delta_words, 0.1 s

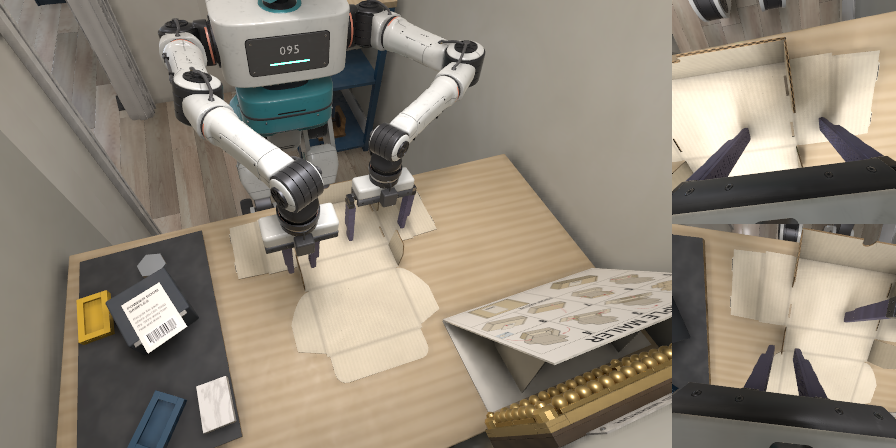R -34 652 324, 0 100 2, 95 0 30, 35. L 143 735 468, 4 99 -14, 95 0 30, 127. Base. Camera 751, 5 84 54, 100 -6 0

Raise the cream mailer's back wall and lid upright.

R down 3 near 2 tipaway 0 L down 23 tipaway 1 open 1 B500500500
